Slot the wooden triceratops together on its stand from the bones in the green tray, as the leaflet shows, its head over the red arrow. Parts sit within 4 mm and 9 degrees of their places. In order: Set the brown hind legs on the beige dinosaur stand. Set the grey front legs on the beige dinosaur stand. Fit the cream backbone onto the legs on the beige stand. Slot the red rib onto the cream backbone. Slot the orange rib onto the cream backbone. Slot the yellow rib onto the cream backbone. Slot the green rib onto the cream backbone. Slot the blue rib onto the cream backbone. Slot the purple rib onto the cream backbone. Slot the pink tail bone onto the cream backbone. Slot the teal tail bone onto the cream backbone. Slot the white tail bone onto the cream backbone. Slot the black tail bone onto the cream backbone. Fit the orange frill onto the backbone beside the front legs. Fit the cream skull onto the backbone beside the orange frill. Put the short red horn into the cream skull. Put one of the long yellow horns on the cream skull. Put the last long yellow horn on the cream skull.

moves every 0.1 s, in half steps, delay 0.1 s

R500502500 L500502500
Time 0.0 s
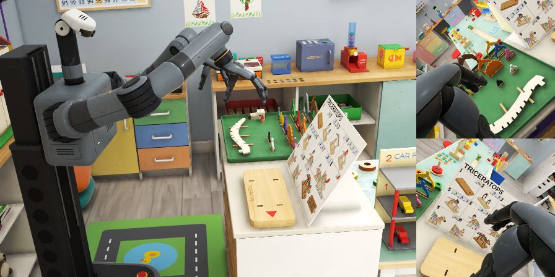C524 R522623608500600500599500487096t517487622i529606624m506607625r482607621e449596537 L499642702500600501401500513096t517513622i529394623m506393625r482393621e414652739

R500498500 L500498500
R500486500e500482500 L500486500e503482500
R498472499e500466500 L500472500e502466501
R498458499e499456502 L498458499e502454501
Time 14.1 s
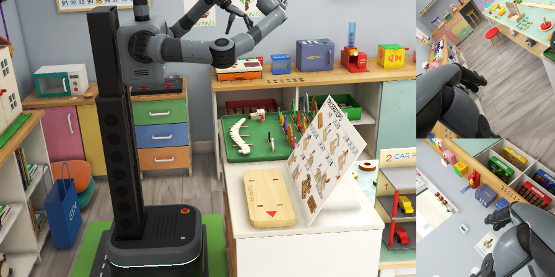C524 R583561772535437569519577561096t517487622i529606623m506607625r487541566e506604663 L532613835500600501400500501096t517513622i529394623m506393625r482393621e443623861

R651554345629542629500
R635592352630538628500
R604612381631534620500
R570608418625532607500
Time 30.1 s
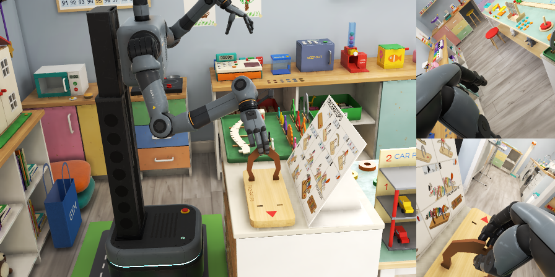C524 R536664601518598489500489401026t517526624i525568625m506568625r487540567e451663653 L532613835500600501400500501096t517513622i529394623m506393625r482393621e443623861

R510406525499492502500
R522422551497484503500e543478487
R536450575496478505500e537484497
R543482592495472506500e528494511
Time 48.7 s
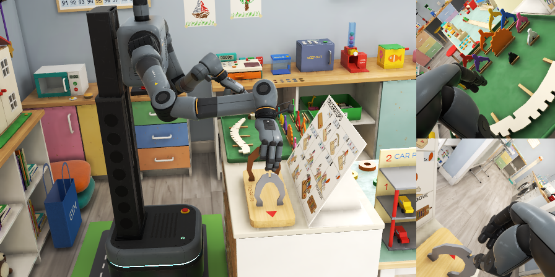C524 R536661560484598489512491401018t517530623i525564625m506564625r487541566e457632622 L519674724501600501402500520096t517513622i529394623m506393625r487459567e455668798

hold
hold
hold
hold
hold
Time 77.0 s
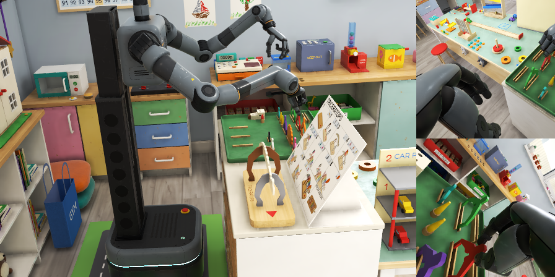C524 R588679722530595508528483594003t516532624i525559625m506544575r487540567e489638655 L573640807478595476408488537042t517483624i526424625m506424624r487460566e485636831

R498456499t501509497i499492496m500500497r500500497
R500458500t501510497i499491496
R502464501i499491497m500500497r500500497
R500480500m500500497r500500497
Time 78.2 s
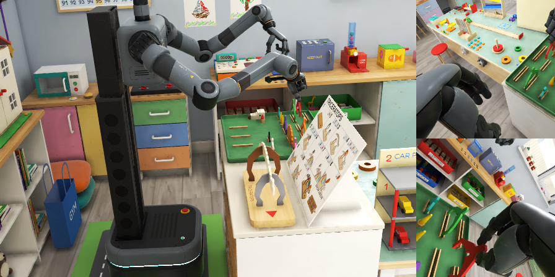C524 R586662717531595507534483592001t516533623i524558625m506544565r487541558e488635649 L573640807478594476408488537042t517483624i526424625m506424624r487460566e485636831

R462472412500534500500m500501498r500501499 L498500499501500498500
R462478407500534500500
R460482408500534500500
R460482408500536500500
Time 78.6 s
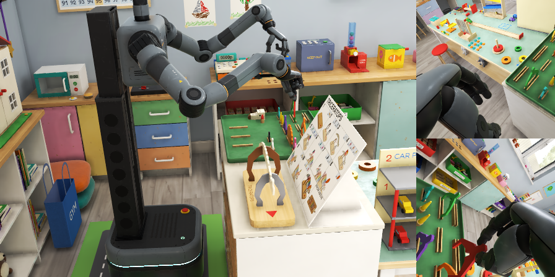C524 R578656697532595499556482581002t516533623i524558625m506545563r487542557e475636635 L573639807478595477408488537042t517483624i526424625m506424624r487460566e485636831

R460482405500536500500
R460480405500536500500
R462480407500536500500
R462482407500536500500
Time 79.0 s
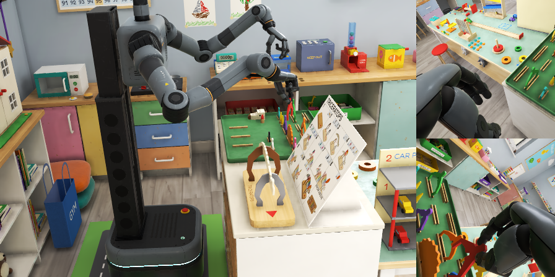C524 R569651676531595491575481563002t516533623i524558625m506545563r486542557e461635626 L573639807478595477408488537042t517483624i526424625m506424624r487460566e485636831

R462482407500536503500
R462482407500536503500
R463482405500536500500
R463482405500536500500
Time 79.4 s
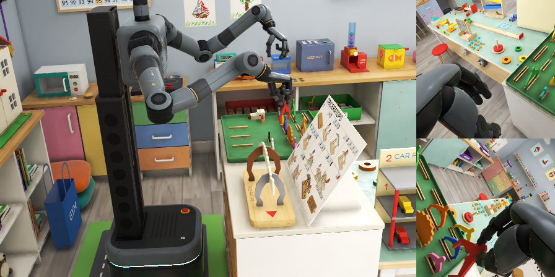C524 R561647656527595484589481541002t516533623i524558625m506545563r486542557e448633620 L573640807478595476408488537042t517483624i526424625m506424624r487460566e485636831

R462482407499536502500
R462482407499536502500
R461482404500536500500
R463480402500538500500
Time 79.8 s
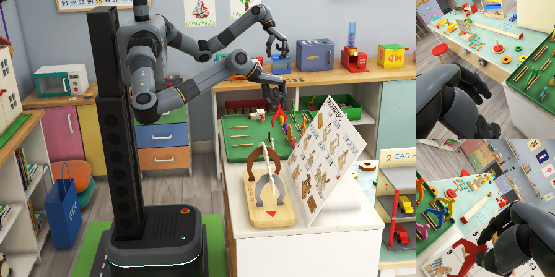C524 R553642635522595477597481516002t516533623i524558625m506545563r486542557e437632618 L573640807478595476408488537042t517483624i526424625m506424624r487460566e485636831

R463482405499538502500
R463482405499536502500
R461482404500536500500
R463484405500536500500
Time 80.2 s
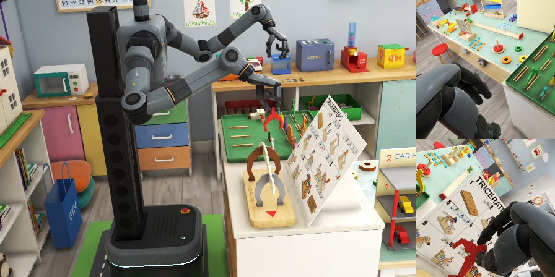C524 R546638617517595473598481492002t516533623i524558625m506545563r486542557e432632618 L573640807478595477408488537042t517483624i526424625m506424624r487460566e485636831

R463492408500536500500
R465506415499532502500
R474532433499526502500
R484552454500518500500
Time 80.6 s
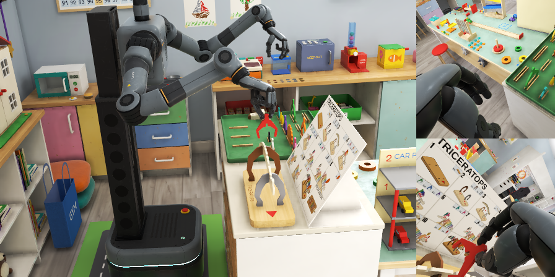C524 R537638597509595470592481467002t516533623i524558625m506545563r486542557e427633619 L573639807478595477408488537042t517483624i526424625m506424624r487460566e485636831

R491558477e482512508
R497550492499502502500
R498530499
hold
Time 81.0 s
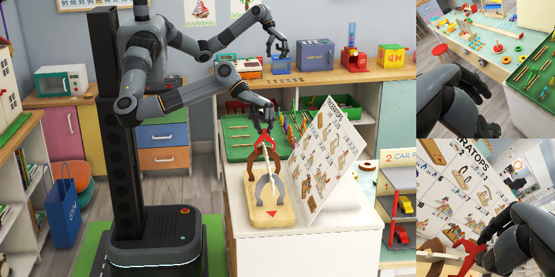C524 R536648594507595469591481463002t516533623i524558625m506545563r486542557e425636620 L573639807478595477408488537042t517483624i526424625m506424624r487460566e485636831

hold
hold
R500506500500498500500
R500512500500496503500
R500516500
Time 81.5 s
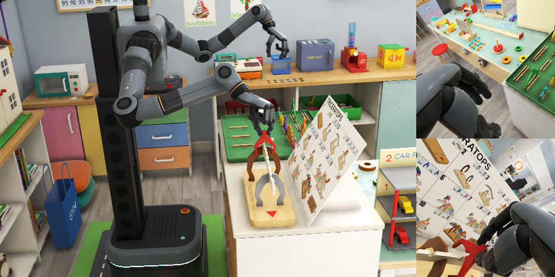C524 R536649594507595469592482465002t516533623i524558625m506545563r486542557e424636620 L573640807478595477408488537042t517483624i526424625m506424624r487460566e485636831

R500516500
R498520499t503509498
R498524499
R500524500
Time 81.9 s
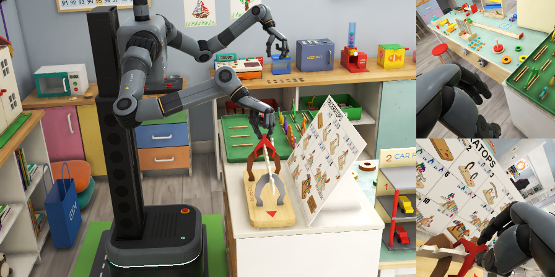C524 R536653594506595469592483465002t517533623i524558625m506545563r486542557e424637621 L573640807478595477408488537042t517483624i526424625m506424624r487460566e485636831

R500522500
R499516502
hold
hold
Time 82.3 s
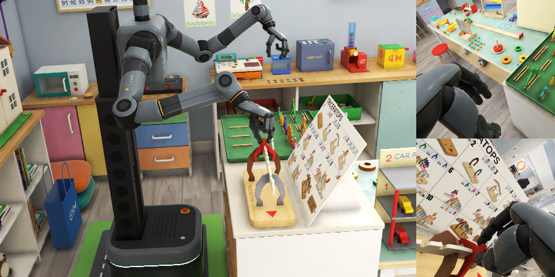C524 R536656594506595469592482465002t517533623i524558625m506545563r486542557e423638622 L573639807478595477408488537042t517483624i526424625m506424624r487460566e485636831

hold
R501504498t502507498i499493497
Rt501502499i500498499
Rt500499500i500501500
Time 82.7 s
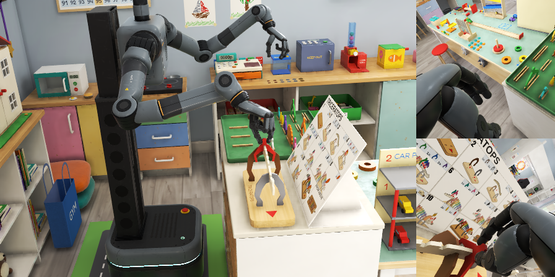C524 R536656594506595469592483465002t516533623i525559624m506545563r486542557e423638622 L573640807478595477408488537042t517483624i526424625m506424624r487460566e485636831

Rt500499500i500501500
Rt500498500i500502500
Rt500497500i500502500
Rt500495500i500504500
Rt500497500i500504500m500500502r500499501
Rm500500506r500499505
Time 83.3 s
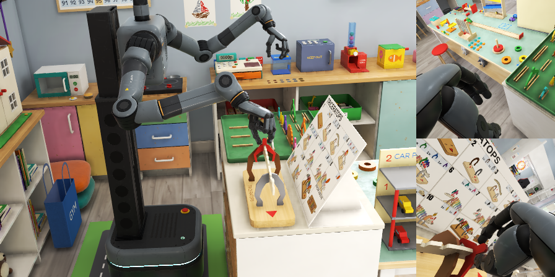C524 R536656594506595469592483465010t516528623i525563625m506545563r487542557e423638622 L573640807478595477408488537042t517483624i526424625m506424624r487460566e485636831

Rm500498507r500498506
Rm500499508r500498506
Ri500501500r500499505
Rm500501504r500500504
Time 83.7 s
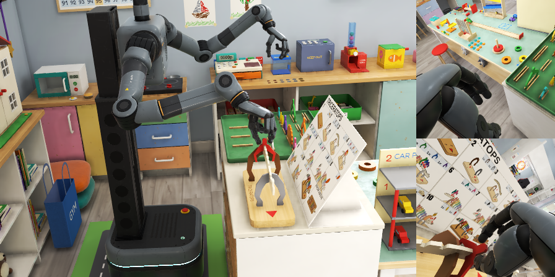C524 R536656594506595469592483465010t516528623i525565625m506543572r487540564e423638622 L573640807478595477408488537042t517483624i526424625m506424624r487460566e485636831

hold
hold
R508504518500490500500t501493500i501506500m500500501
R520506538500482500500t501491500i501508500
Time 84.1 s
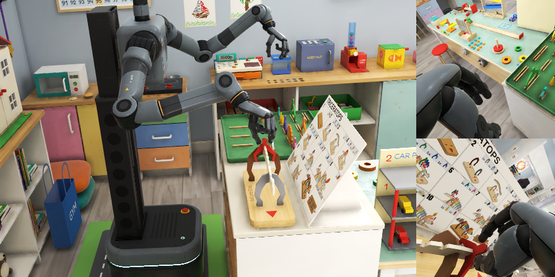C524 R537656595507595470593483468012t516527623i525566625m506544574r487540566e423638622 L573639807478595477408488537042t517483624i526424625m506424624r487460566e485636831

R530508557500474500500
R535512570500468500500t500496500
R538512575500464500500
R538512575500462500500
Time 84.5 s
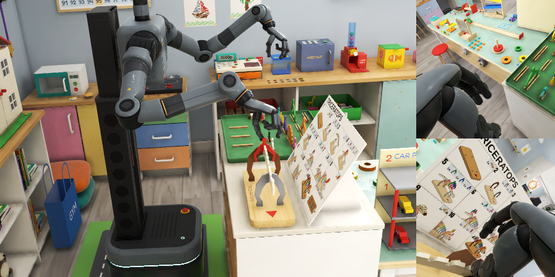C524 R544658609514595472598483489023t517519623i526573625m506544575r487540566e426637621 L573640807478595477408488537042t517483624i526424625m506424624r487460566e485636831

R538512575500464500500
R540512576501464498500
R540512576501462498500
R540512574500462500500
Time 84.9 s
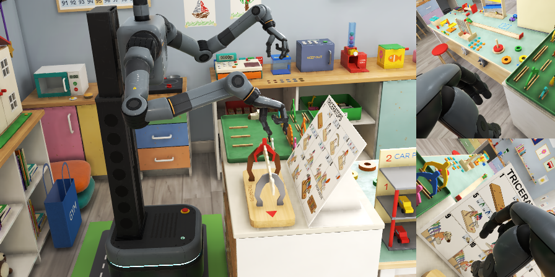C524 R552660624520595475598483513023t517519623i526573625m506544575r487540567e431637620 L573639807478595477408488537042t517483624i526424625m506424624r487460566e485636831

R540512574500464500500
R540512576501464498500
R538512575501464498500
R540510574500464500500
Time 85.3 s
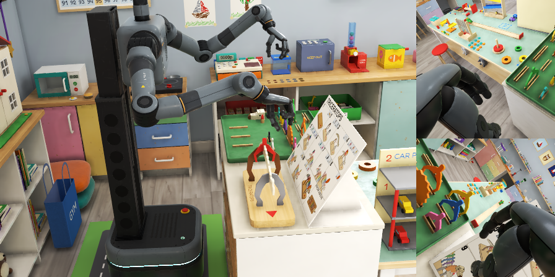C524 R562662643527595482589483542023t517519623i526573625m506544575r487540567e442635620 L573640807478595477408488537042t517483624i526424625m506424624r487460566e485636831

R541510575500462500500
R541512575501462498500
R541512575503464500500
R541512575502464501500
